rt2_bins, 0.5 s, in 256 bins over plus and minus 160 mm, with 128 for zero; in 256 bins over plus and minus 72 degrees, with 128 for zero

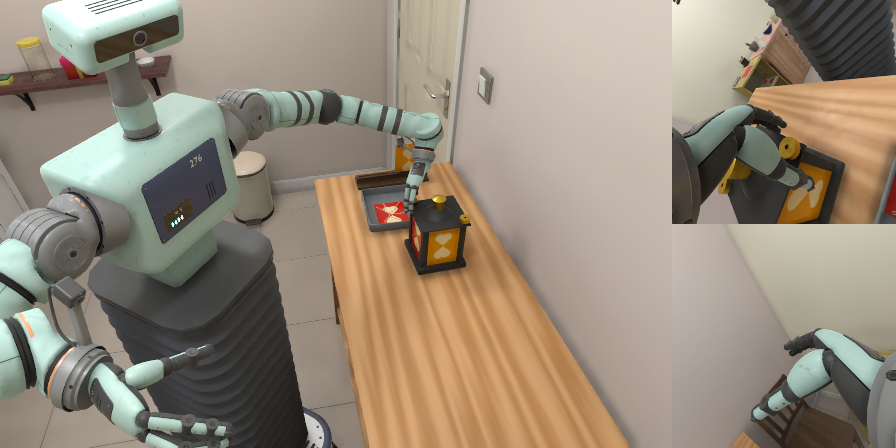R 447 -340 582, 61 74 -27, 77 -63 1, 81, tips 13 -10 103, 18 89 104, 3 90 105. L 309 544 174, 0 0 -100, -16 99 0, 75, tips 13 4 105, 20 -83 105, 5 -83 105. Base. Camera 709 -501 1008, -41 65 -63, 87 49 -6

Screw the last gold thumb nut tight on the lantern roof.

0 128 128 128 128 128 128 0 128 128 128 128 128 128 128 128 128 128 127 152 128 128 128 18 128 128 128 128 128 128 128 128 128 128 128 128
